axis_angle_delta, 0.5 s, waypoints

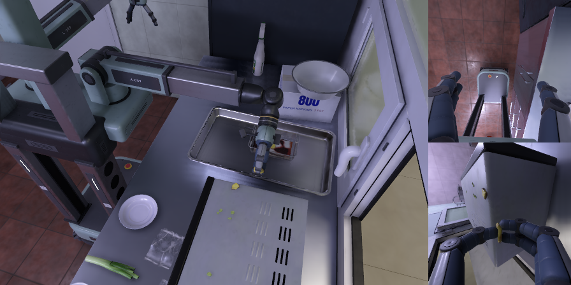R -213 -823 1065, -85 0 -53, 53 0 -85, 0, tips 0 -9 129, 12 8 130, -12 8 130. L 552 -75 1100, 0 0 -100, 0 -100 0, 126, tips 0 75 145, 12 -74 147, -12 -74 147. Camera -733 -853 1776, 64 20 -74, 28 -96 -2

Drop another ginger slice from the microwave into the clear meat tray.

right position: 19.6 -1.5 -2.0; rotation: -0.06 -1.00 0.03 32.4; gripper: 0.0; thumb: 0.0 0.2 -0.1; index: 0.0 0.0 -0.1; middle: 0.0 -0.2 -0.1
left position: 0.0 0.0 0.0
